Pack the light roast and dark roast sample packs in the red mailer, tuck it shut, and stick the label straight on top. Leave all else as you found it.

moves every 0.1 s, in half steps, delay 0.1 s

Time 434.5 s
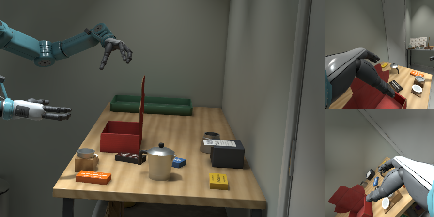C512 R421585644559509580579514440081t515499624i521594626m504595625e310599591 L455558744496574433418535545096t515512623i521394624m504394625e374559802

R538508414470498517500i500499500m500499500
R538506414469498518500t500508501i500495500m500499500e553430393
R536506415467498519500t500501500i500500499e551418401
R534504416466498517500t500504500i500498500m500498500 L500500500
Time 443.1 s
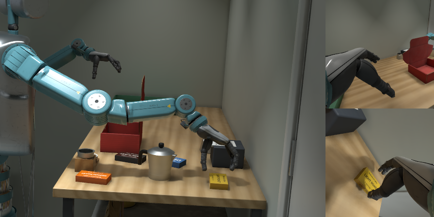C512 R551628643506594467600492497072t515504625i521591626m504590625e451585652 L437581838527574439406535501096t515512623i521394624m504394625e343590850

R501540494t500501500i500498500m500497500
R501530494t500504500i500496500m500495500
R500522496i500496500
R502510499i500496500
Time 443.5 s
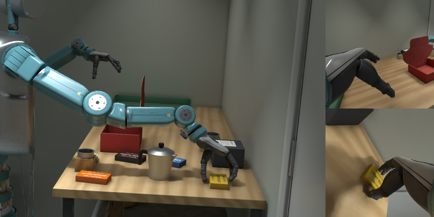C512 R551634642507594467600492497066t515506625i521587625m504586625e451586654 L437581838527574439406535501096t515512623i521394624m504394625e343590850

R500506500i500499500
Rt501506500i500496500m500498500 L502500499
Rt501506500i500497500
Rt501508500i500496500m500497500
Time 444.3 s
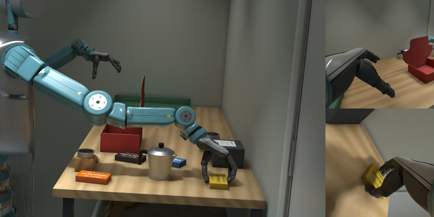C512 R551635642506594467600492497053t514512624i521580626m504581625e452585654 L437581838527574439406535501096t515512623i521394624m504394625e343590850

Rm500496499
Rt502508499
Rt502509500i500496500
Rm500497500
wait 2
R502488499499498498500
R500470500499496498500
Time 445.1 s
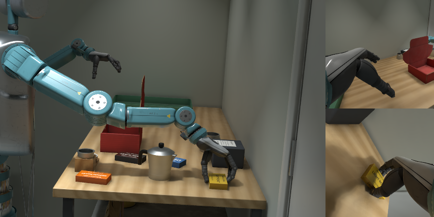C512 R551634642507594467600492498052t515513625i521579625m504580625e452586654 L437581838527574439406535501096t515512623i521394624m504394625e343590850

R494454509500488500500
R487448520502478499500
R479446535502470499500
R472446549500464500500
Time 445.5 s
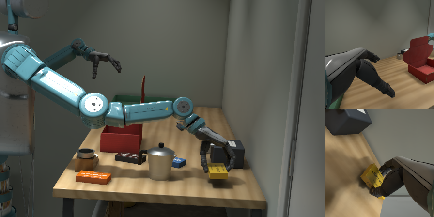C512 R549624646512594469599491512052t515513625i521579625m504580625e448587647 L437581838527574439406535501096t515512623i521394624m504394625e343590850

R466446558500462500500
R463448561500462500500t499509499i500495500
R463450564501460502500
R463454564501460502500
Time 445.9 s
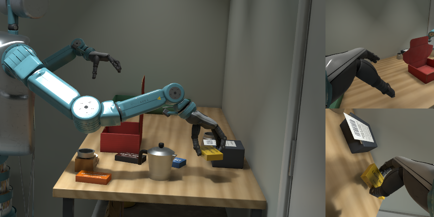C512 R541613659521594473592491539052t514513625i521580626m504580625e444588640 L437581838527574439406535501096t515512623i521394624m504394625e343590850

R463456564501462502500
R463458564501462502500
R464458566501460502500
R464458566500460500500
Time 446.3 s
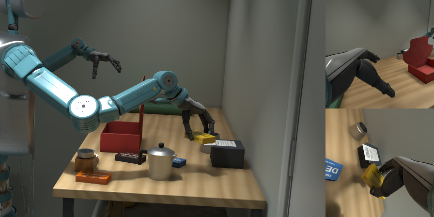C512 R534604673527594480577492564052t514513624i521579626m504580625e444587638 L437581838527574439406535501096t515512623i521394624m504394625e343590850

R464460566500462500500
R463462564501462502500
R464460566501462502500
R464460566501462502500
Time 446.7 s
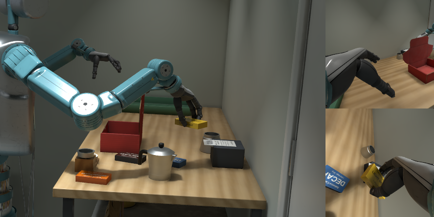C512 R526595687532594488556492582052t514513624i521579626m504580625e446585640 L437581838527574439406535501096t515512623i521394624m504394625e343590850

R464460566500462500500
R464462563500464500500
R467468557501468502500
R474472548501472502500
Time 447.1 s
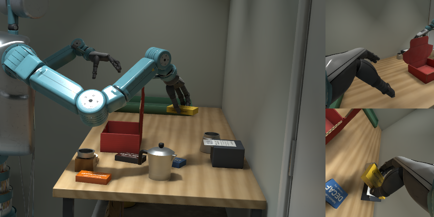C512 R519587701534594496533492594052t514513624i521579626m504580625e449583645 L437581838527574439406535501096t515512623i521394624m504394625e343590850

R482480535500478500500
R486486523500486500500
R491492513501492502500
R497496507
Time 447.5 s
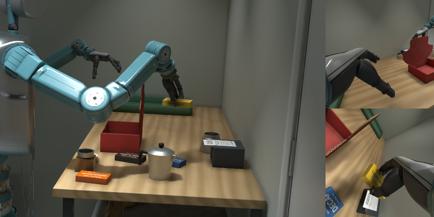C512 R515584707534594500521492597052t514513624i521579626m504580625e451581648 L437581838527574439406535501096t515512623i521394624m504394625e343590850

hold
hold
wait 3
R501500497
hold
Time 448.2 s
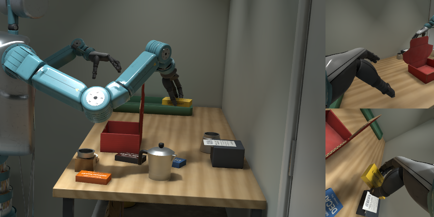C512 R516584707533594501521492597052t514513624i521579626m504580625e451581648 L437581838527574439406535501096t515512623i521394624m504394625e343590850

hold
hold
B498500495
B493502481
B486505464
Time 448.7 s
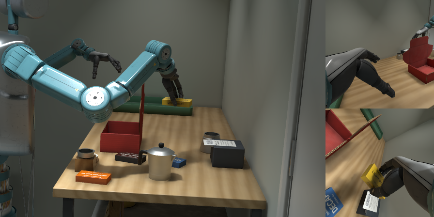C512 R515584705533594500522492597052t514513624i521579626m504580625e448581645 L438581837526574439406535503096t515512623i521394624m504394625e345590850

B481507450
B479507444
B480507446
B484505456
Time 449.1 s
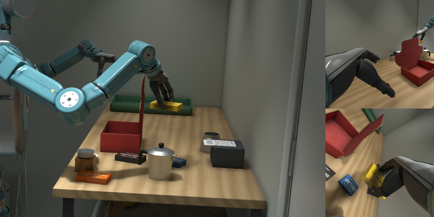C512 R501584678533594495537492593052t514513624i521579626m504580625e425581629 L446581820517574435408535517096t515512623i521394624m504394625e357590848

B490503473
hold
hold
hold
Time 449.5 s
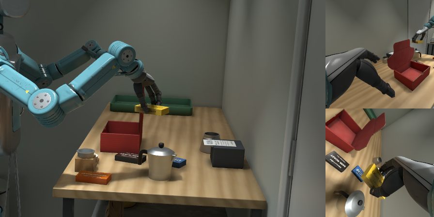C512 R494584667533594493543492590052t514513624i521579626m504580625e418581625 L448581813512575435409535523096t515512623i521394624m504394625e360590847

hold
hold
hold
hold
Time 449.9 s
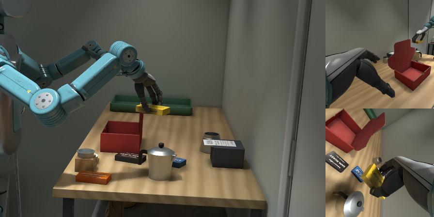C512 R494584667532594493543492590052t514513624i521579626m504580625e418581625 L449581813513574434409535523096t515512623i521394624m504394625e360590847

R483502511500498500500 L516500495t500496501i500504501m500504500
R465506523500494500500 L534502490t500490501i500510501m500510500
R449510535500490500500 L552502485t500489501i500512501m500512500
R436512545500488500500 L566504481t500488500i500512500m500512500
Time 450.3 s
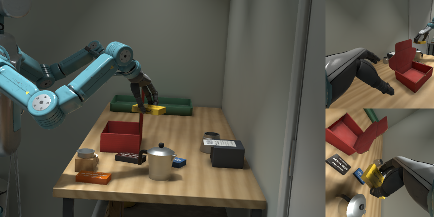C512 R488585672533594494540492591052t514513624i521579626m504580625e416584624 L455581811512574434409535523086t515504624i521404626m504402625e366590844

R427514556500486500500 L578504477t500497500i500501500m500501500
R421516565500486500500 L586506476t500492500i500504500m500502500
R422520571501484502500 L588506475t500497500i500502500m500503500
R426522578501484502500 L586504476t500495500m500503500
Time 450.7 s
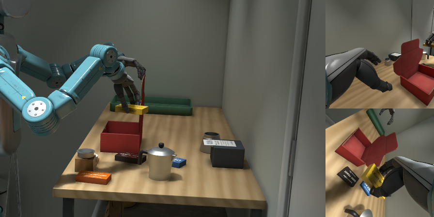C512 R472589685534594497530492595052t514513624i521579626m504580625e413589623 L472582806512574434409535523072t515496624i521410626m504407625e382586836

R435524584501484502500 L576504478t499500500
R444524590500484500500 L562504482t500501500m500502500
R457526596500484500500 L547504489
R469528600500484500500 L535502492
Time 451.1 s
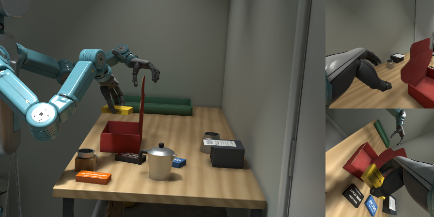C512 R460594704534594501519492598052t514513624i521579626m504580625e415594631 L486583802512574434409535523070t515495624i521410625m504410625e393580828

R485530602503486501500 L518502495
R499530603503486501500 L506500498
R512534601500486500500
R523536595500486500500
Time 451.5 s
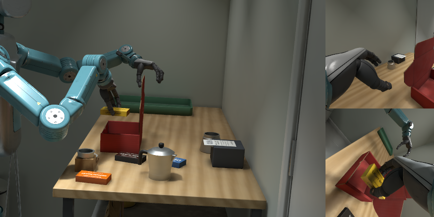C512 R459601726533594505509492599052t514513624i521579626m504580625e420597646 L488583801512574434409535523070t515496624i521410625m504411625e395578826

R528536577502486499500
R526536559502488499500
R521534536502492499500
R513530520502494499500
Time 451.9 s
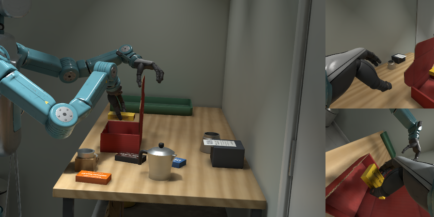C512 R464608739532594508501492600052t514513624i521579626m504580625e422598656 L488583802512575434409535523070t515496624i521410625m504411625e395579826

R507520507
R501508502500498500500
hold
hold
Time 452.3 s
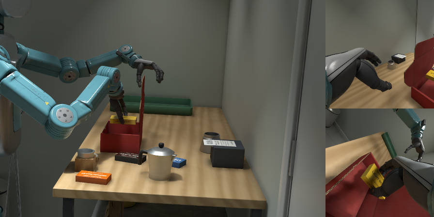C512 R465611740532594508499492600052t514513624i521579626m504580625e421599657 L488583802512574434409535523070t515496624i521410625m504411625e395579827

hold
hold
hold
R503498501
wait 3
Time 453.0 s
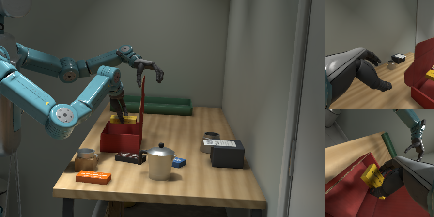C512 R465611740532594508499492600052t514513624i521579626m504580625e422599657 L488583802512574434409535523070t515496624i521410625m504411625e395579827

R501516502
R503534501
R503550501
R503558501499498498500
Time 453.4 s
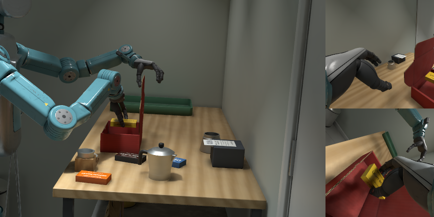C512 R466617741532594508499492600052t514513624i521579626m504580625e420601657 L488583802512574434409535523070t515496624i521410625m504411625e395579827

R500558500
R500556500500500500500e478526500
R500548500
R500540500
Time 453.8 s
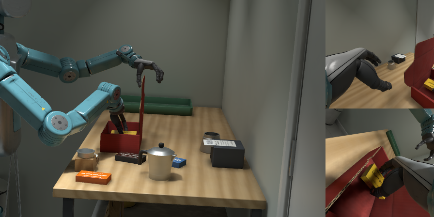C512 R466629741532594508498492600052t514513624i521579626m504580625e416606656 L488583801512574434409535523070t515496624i521410625m504411625e395579827

R500530500
R500522500
R500512500
hold
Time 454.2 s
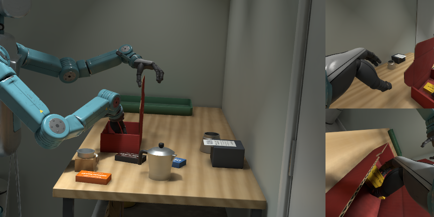C512 R466634741532594508498492600052t514513624i521579626m504580625e414607656 L488583802512574434409535523070t515496624i521410625m504411625e395579827

hold
Rt499506499i500496499
Rt500502500i500499500m500499500
Rt500499500i500501500m500501500
Ri500502500m500502500
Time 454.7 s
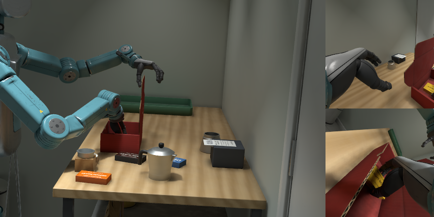C512 R466634741533594508498492600053t513512624i521580625m504580626e414607656 L488583802512574434409535523070t515496624i521410625m504411625e395579827

Rt500499500i500502500m500502500
Rt500498500i500503500m500503500
Rt500495500i500505500m500505500
Rt501496500
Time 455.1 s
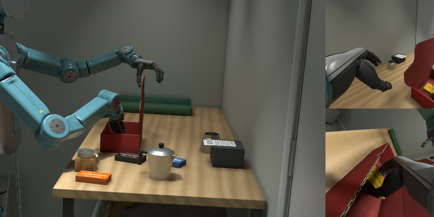C512 R466634741533594508498492600057t513510624i521583626m504583626e414607656 L488583802512574434409535523070t515496624i521410625m504411625e395579827

hold
hold
R500498500t501500500
R500482500
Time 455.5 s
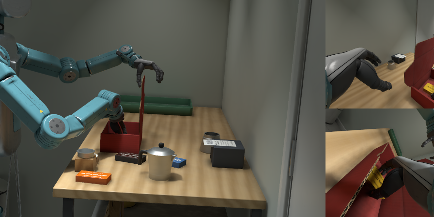C512 R466633741533594508498492600064t514507624i521586626m504586626e414607656 L488583802512574434409535523070t515496624i521410625m504411625e395579827

R499462498
R502442492500504500500
R505430482500508500500t500497500i500503500m500503500
R509426461502512499500t500496500i500504500m500504500
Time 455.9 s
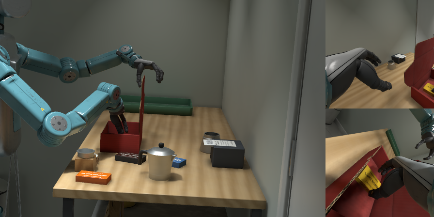C512 R466622739533594508501492600065t515507624i521587626m504587626e417604655 L488583802512574434409535523070t515496624i521410625m504411625e395579827

R510428437503514501500
R503442415501516502500
R498460404500516500500
R498484400502514499500
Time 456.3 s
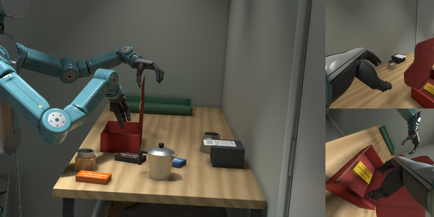C512 R467610722534594505512490599072t515504624i521590626m504590626e417600643 L488583802512574434409535523070t515496624i521410625m504411625e395579827

R500502396503514501500
R507518400501514502500
R517526408500514500500
R524530423500512500500
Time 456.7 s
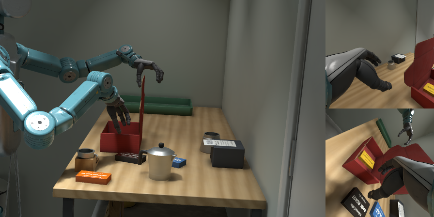C512 R469612702534594503522489597072t515504624i521590626m504590626e408600627 L488583801512574434409535523070t515496624i521410625m504411625e395579827

R525532439500510500500
R522528460500508500500
R517524478500508500500
R509514492
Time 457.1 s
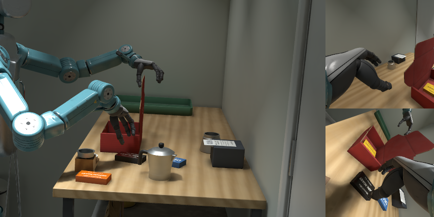C512 R473618692535594501528488595072t515504624i521590626m504590626e403600623 L488583801512574434409535523070t515496624i521410625m504411625e395579827

R503508498
Re499506506
R500500500
hold
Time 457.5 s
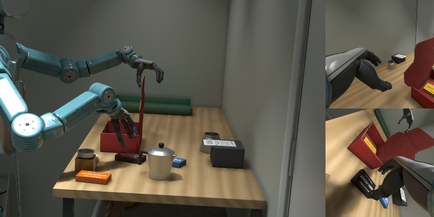C512 R474619692535594501529488595072t515504624i521590626m504590626e403601623 L488583802512574434409535523070t515496624i521410625m504411625e395579827

hold
R503516501
R506532501
R507542500
R509544499
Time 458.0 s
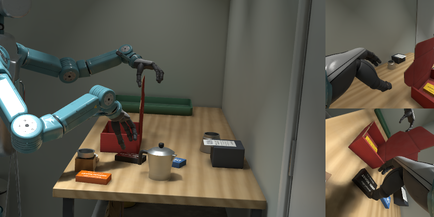C512 R475623692535594501529488595072t515504624i521590626m504590626e402602624 L488583802512574434409535523070t515496624i521410625m504411625e395579827

R507544500
R507538500t500503500i500498500m500497500
R504528500t500505500i500496500m500495500
R503520501i500496500
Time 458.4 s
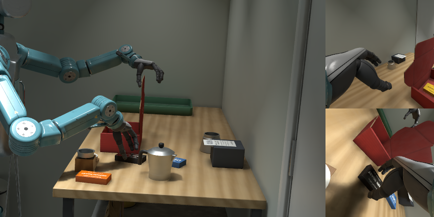C512 R476632691534594501529489595070t515505624i521589626m504589626e400605625 L488583802512574434409535523070t515496624i521410625m504411625e395579827

R503512501t500504500m500499500
Rt500501500m500499500
R500500500t500503500i500498500m500498500
Rt500502500m500497500
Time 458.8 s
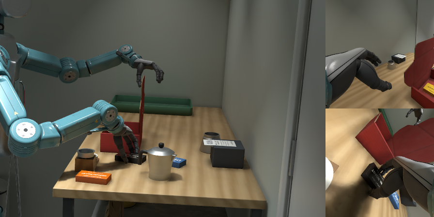C512 R477634692535594501529489595063t515509624i521586626m504586626e400605625 L488583802512574434409535523070t515496624i521410625m504411625e395579827

Rt500504500i500495500m500495500
Rt500504500i500495500m500495500
Rt500504500i500495500m500495500
Rt500499500i500495500m500495500
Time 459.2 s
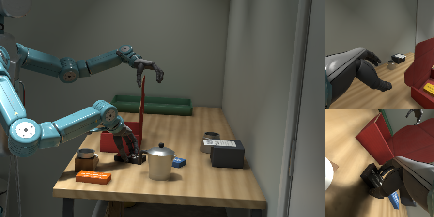C512 R476634692535594501529488595055t515512624i521581626m504581626e400605625 L488583802512574434409535523070t515496624i521410625m504411625e395579827

Rt500502500i500499500m500499500
Rt501507499i500497499m500499499
Rt501510499
Rt501510499i500496499m500497499
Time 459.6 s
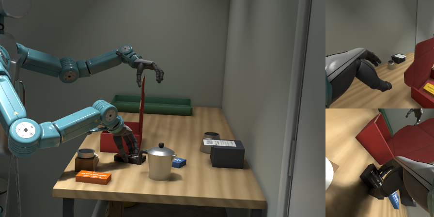C512 R476634692535594501529489595053t515512624i521580625m504580625e400605625 L488583802512574434409535523070t515496624i521410625m504411625e395579827

Ri500494500
Rt500508500m500496500
hold
hold
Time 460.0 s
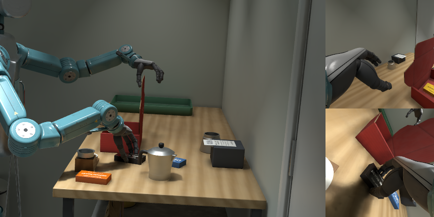C512 R477634692535594501529488595052t515513624i522580625m504580625e400605625 L488583802512574434409535523070t515496624i521410625m504411625e395579827

R500486500
R497470499500498500500
R485456498500492500500
R469448496500486500500
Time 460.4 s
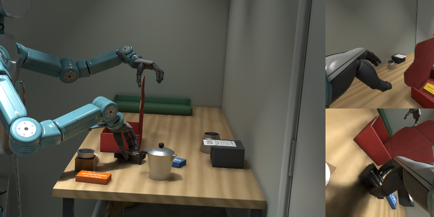C512 R475629692535594502526488596052t515513625i522580625m504580626e401603624 L488583802512574434409535523070t515496624i521410625m504411625e395579827

R452440502500484500500
R440436517500484500500
R440440540501484502500
R449444561501486502500
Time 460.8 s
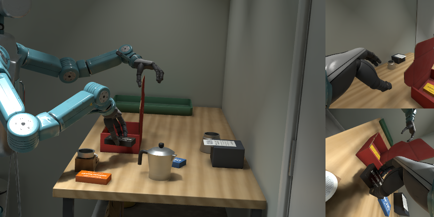C512 R464616695534594506515488598052t515513625i522580625m504580626e401599620 L488583801512574434409535523070t515496624i521410625m504411625e395579827

R465454582500488500500
R481464593500488500500
R496474598501488502500
R506482598501490502500
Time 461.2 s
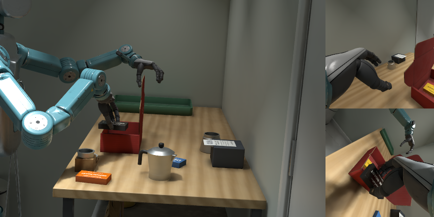C512 R459608714533594509506488599052t515513625i522580625m504580626e412600633 L488583802512575434409535523070t515496624i521410625m504411625e395579827

R513490598500490500500
R520496594500492500500
R525504579502492499500
R523510561502492499500
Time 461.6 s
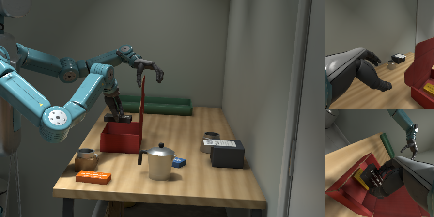C512 R463607733532594511500489599052t515513625i522580625m504580626e420598650 L488583802512575434409535523070t515496624i521410625m504411625e395579827

R516516540
R510518522
R505512511
R502506503
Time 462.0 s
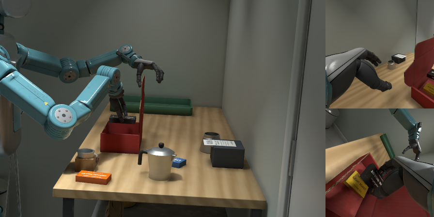C512 R465610740532594512498488599052t515513625i522580625m504580626e421599655 L488583802512574434409535523070t515496624i521410625m504411625e395579827

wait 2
R500500500
hold
R500500500500498500500
hold
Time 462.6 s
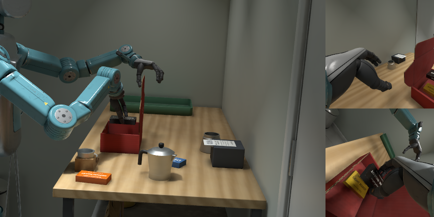C512 R465610740532594512498488599052t515513625i522580625m504580626e421599655 L488583802512574434409535523070t515496624i521410625m504411625e395579827

hold
R500516500
R500536500
R499552498e478526500
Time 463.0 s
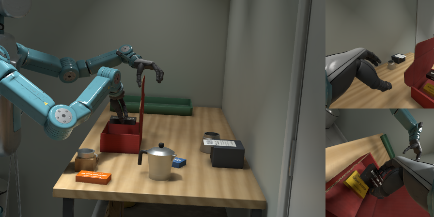C512 R465613740532594512497488599052t515513625i522580625m504580626e420600655 L488583802512574434409535523070t515496624i521410625m504411625e395579827

R499556498
R498552501
R500544500
R500534500
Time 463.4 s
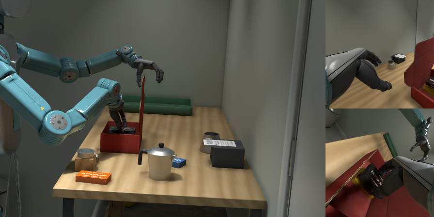C512 R465624740532594512497488599052t515513625i522580625m504580626e416605654 L488583802512574434409535523070t515496624i521410625m504411625e395578826

R500526500
R500512500
R500504500
hold
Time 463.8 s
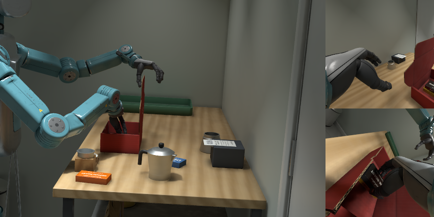C512 R465628740532594512497488599052t515513625i522580625m504580626e415606654 L488583802512574434409535523070t515496624i521410625m504411625e395578826

hold
hold
Rt500504500i500498500m500498500 L511504484
R500496500t501500500i500499500m500499500 L522510467
R500484500502502499500t500499500i500501500m500501500 L531514452
